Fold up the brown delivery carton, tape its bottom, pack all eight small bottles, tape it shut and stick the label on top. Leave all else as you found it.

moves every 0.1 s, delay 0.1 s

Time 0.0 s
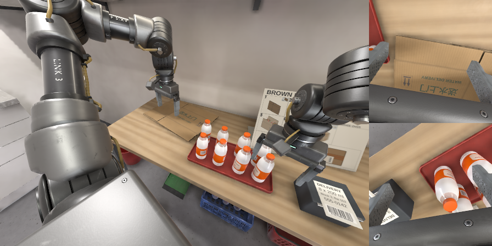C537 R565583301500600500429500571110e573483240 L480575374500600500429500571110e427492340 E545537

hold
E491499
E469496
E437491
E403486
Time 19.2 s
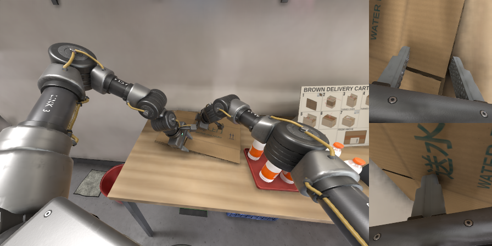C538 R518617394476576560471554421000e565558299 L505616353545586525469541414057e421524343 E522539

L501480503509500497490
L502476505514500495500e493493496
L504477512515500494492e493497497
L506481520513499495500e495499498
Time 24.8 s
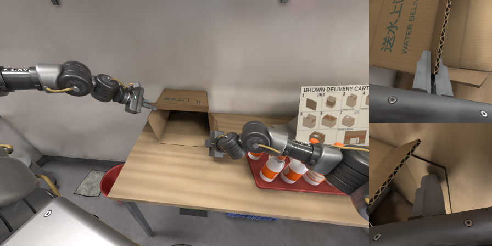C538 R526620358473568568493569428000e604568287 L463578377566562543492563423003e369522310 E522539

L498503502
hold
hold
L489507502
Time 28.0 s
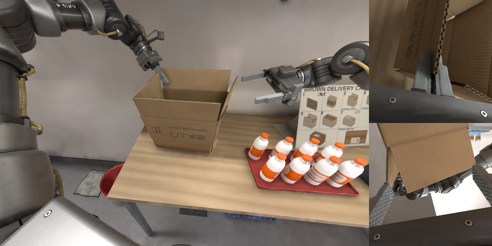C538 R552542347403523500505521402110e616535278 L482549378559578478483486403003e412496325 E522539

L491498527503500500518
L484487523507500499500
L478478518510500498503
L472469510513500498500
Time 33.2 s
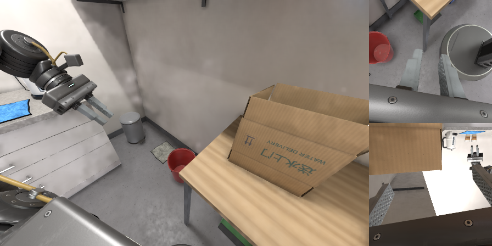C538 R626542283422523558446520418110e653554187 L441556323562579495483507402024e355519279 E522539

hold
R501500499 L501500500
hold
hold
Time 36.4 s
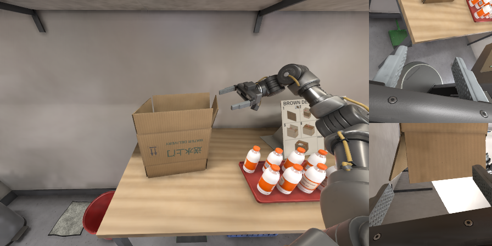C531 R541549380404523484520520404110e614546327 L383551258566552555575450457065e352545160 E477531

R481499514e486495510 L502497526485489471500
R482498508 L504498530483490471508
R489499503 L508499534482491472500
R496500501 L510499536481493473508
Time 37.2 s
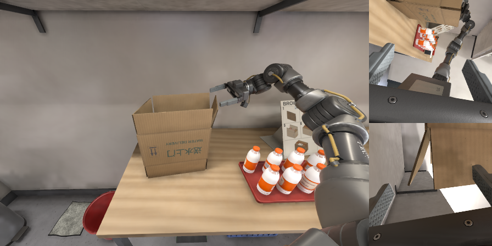C531 R533549385404523485520520404110e610545330 L390550285582524552520403512097e342560188 E477531

L526500545475500478500
L530500546473501479505
L534500547472502481500
L536500547472502483500
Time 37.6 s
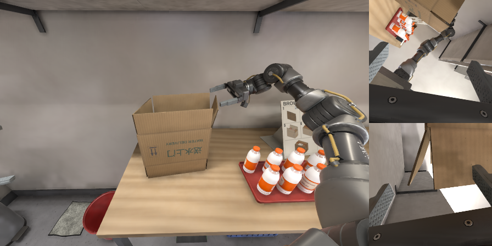C531 R533549385404523485520520404110e610545330 L401550303588515544492412547110e342569215 E477531

L540499546471503485500
L543498544470503486500
L546497542469503488500
L548497540468504490500
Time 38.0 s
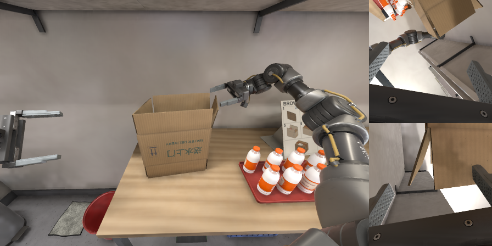C531 R533549385404523485520520404110e610545330 L420550323594512533478447582110e350571242 E477531

L551497537467504492500
L553497533467503494500
L554497528467502497500
L553497524468501499500
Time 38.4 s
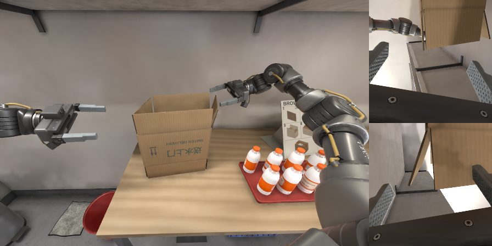C531 R533549385404523485520520404110e610545330 L439549336596516523480485597110e364565265 E477531

L545497517473500500500
L534498511480500501500
L517498505490500501500
L506499501
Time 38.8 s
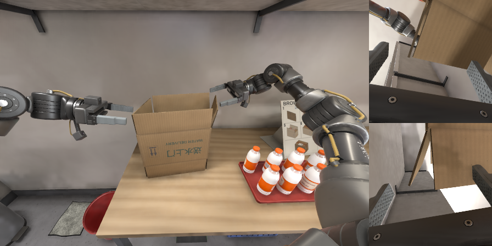C531 R533549385404523485520520404110e610545330 L455548342596523515481519596110e375559276 E477531

hold
hold
hold
R490499496 L510499502499499499500
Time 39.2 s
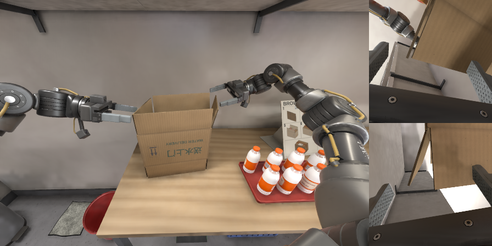C531 R533549385404523485520520404110e610545330 L456548342596523515480520596110e375560276 E477531

R479498492 L520498503
R470496491 L528499504
R468496493 L531500504
R468499494 L530504504
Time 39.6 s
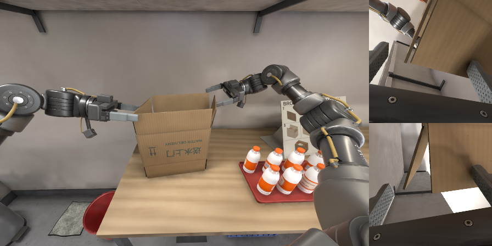C531 R525548383404523485520520404110e609550332 L464547344596522516480521596110e380561280 E477531

R469504494 L529508504
R472510495 L527515504
R474517496 L523522503
R479524498 L517526503
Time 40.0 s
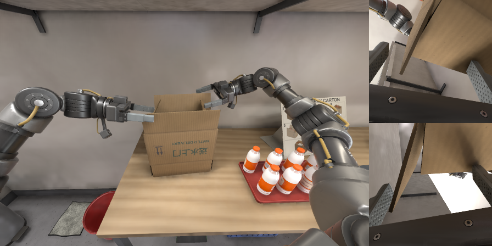C531 R512551380404523484521520404110e606555334 L475552345596522516479520596110e385566283 E477531

R486529500 L509527502e503515500
R495531501 L503528501e499513498
R500529500502499500490 L499526501495500500500
R504515496513496502500 L496508505476495496500
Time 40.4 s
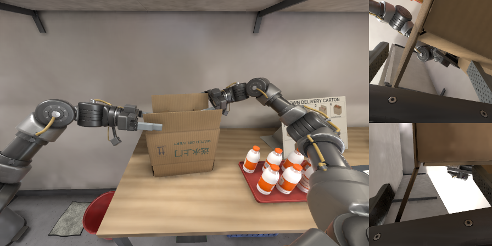C531 R509559380404522485519521404110e606562334 L477559346596522516480520596110e385571283 E477531

R505498493526493504489 L495490510458491493492
R505491491529493504500 L494489511459491494500
R503492493526494504495 L494498510472493497480
R502495494525494503500 L494504511482495498500
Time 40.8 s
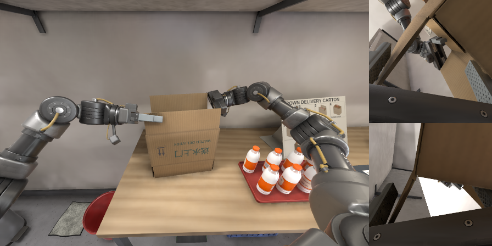C531 R510558377404522485525552418093e609561332 L477556349596522515475561575090e389568286 E477531

R501495492525493503490 L495506511486496498486
R502498491523494503500 L494507511487496498500
R502501491519495503490 L495508510489496499490
R503504491517496503487 L495509510490497499490
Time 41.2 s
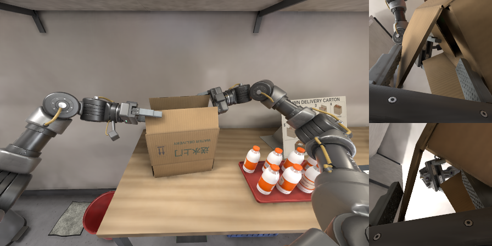C531 R510557374404523485527573437076e612560330 L476557352597522515474570566070e391566287 E477531

R504506491516496503490 L495510510492497499490
R504508491515495502490 L495511510494497499490
R504509492515495502490 L495511509496498500490
R505511492514495502490 L494512509498498501490
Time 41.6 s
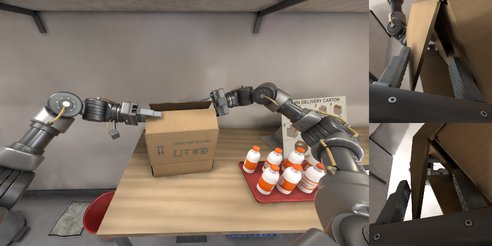C531 R511558370404522485526587458052e615561328 L475559354597521515474576560047e393566288 E477531

R505512494512496501490 L495512508501499501490
R505513495510497501490 L494514508505500502490
R505513497508498500490 L495513507508501502490
R504512498504498499490 L495512506506500502500
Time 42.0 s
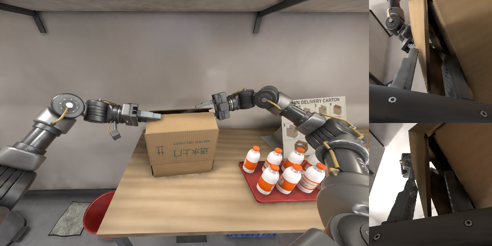C531 R512561368403522485525592471033e618562325 L475560356597521515474572564029e393566288 E477531

R503508500501499499491
hold
R502504502498500499524 L496507504498499502528
R500499505492501498500 L498502501495499501500
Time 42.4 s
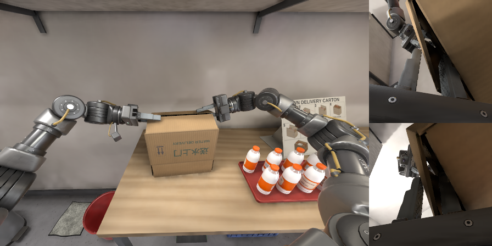C531 R513562367404522485525593474024e618562325 L475561356597521515474570567026e393566288 E477531

R499492509484503496540e494491506 L499495497494498501540
R498491512474505494530 L500493493501500502539
R501491515470507494518 L497492491509502503527
R516489514478505496500 L482490492509502502500
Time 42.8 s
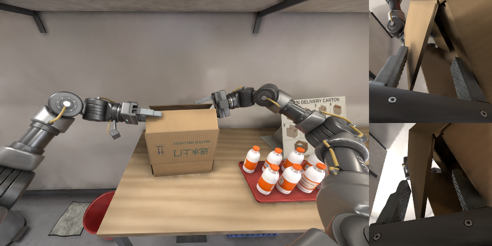C531 R511557370404523484527583452069e615559328 L476557353596522515474569567076e391565287 E477531

R533485511491502498503 L465487493505500501504
R543483508498501499500 L455484492
R541484506 L458484491
R526489504 L474490495
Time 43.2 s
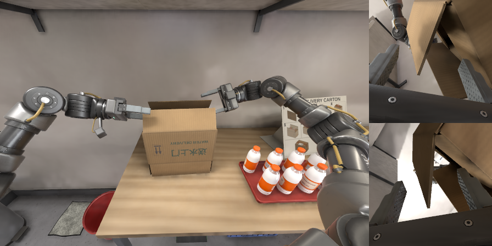C531 R524551374404523485527575440072e618554325 L463551350596522516473564572084e383561282 E477531

R511496502 L490497499
L499500501
R500501500
hold
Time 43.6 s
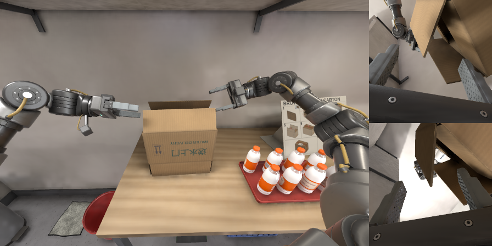C531 R529550374404523485527575440072e619553324 L458549349596522516473564572084e381560281 E477531

hold
R501509508500500500491
R502517516500500500488
R503522520
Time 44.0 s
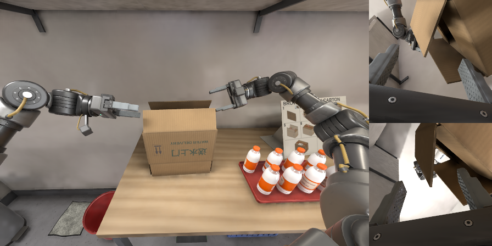C531 R529553377404523485527575440060e617553325 L458549349596522516473564572084e381560281 E477531

R503520518
R501513511
hold
R500500500
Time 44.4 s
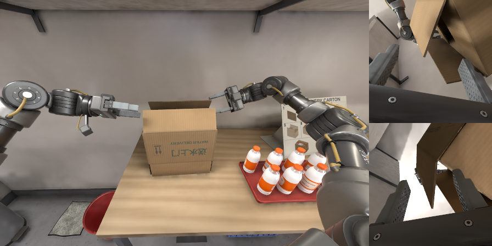C531 R530558382404523485527575440060e615553328 L458550349596522516473564572084e381560281 E477531

hold
hold
R500499500 L500499500
R500494500e500493500 L500494500e498492499
R500487500e500486500 L500487499e498485499
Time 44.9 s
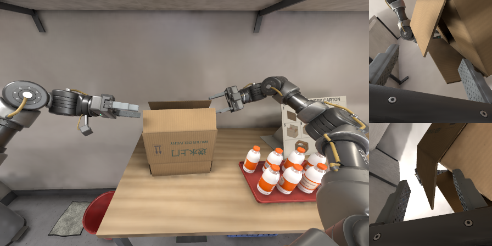C531 R530558382404523485527575440060e615552328 L458549349596522516473564572084e381559281 E477531

R500480499e500480500 L499480499e499479499
R500476499e500476500 L500476499e500476500
R500471500e500472500 L500471500e501471501
R500469500e499471500 L500469500e501470501
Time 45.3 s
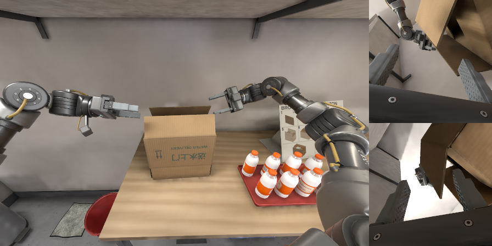C531 R530558382404523485527575440060e615553328 L458549349596522516473564572084e381559281 E477531

R500470500e499472500 L500470499e501471501
R500474499e500475500 L500474499e500474500
R499475500e500475500 L500475500e500474500
R500475500e500475500 L500475500e500474500
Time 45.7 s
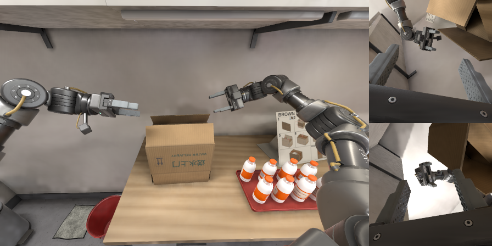C531 R530557382404523485527575440060e614551328 L458548349596522516473564572084e381557281 E477531

R500476500e500475500 L500476500e500475500
R500475499e500475500 L500475500e500475500
R500476499e500476500 L499476499e500476500
R500475500e500475500 L499475499e500475500
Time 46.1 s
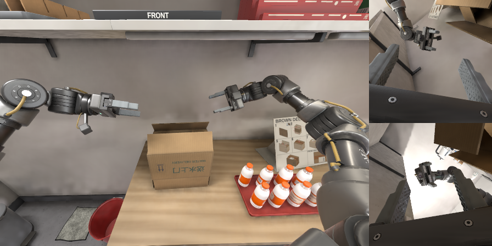C531 R530557382404523485527575440060e614551328 L458548349596522516473564572084e381557281 E477531

R500477500e500476500 L500477500e500476500
R500480500e501477500 L500480500e500478500
R500486500e501482499 L500486500e499484499
R500492500 L500493500
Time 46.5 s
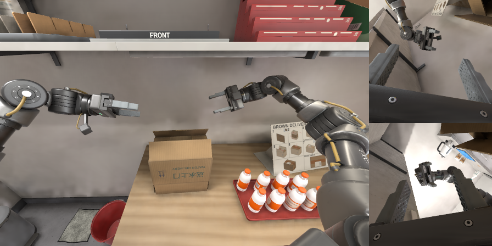C531 R530558382404523485527575440060e615553328 L458550349596522516473564572084e381559281 E477531

L500498500
hold
hold
hold
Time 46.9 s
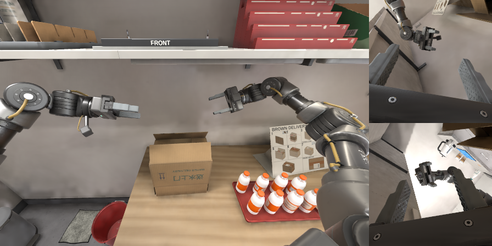C531 R530559382404523485527575440060e615553327 L458550349596522516473564572084e381560280 E477531

hold
B500500501
B500500507
B500500518
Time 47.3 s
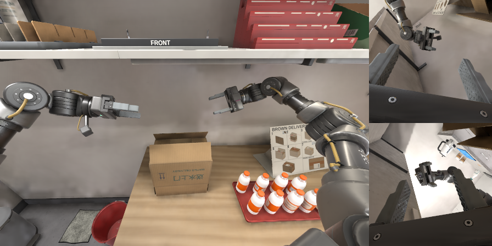C531 R530558382404523485527575440060e614553327 L458550349596522516473564572084e381560281 E477531

B500500530
R496500499 L497500499 B500500540
L496500499 B500500549
B500500558
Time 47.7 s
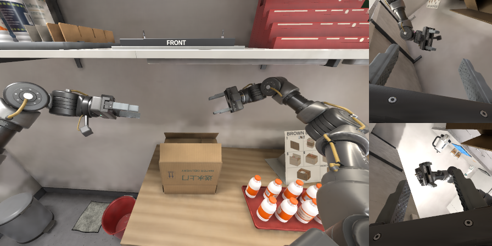C531 R530559382404523485527575440060e615553327 L458550349596522516473564572084e381560280 E477531

R499499500 L499499499 B500500565
L499499499 B500500570
B500500575
L499500499 B500500580
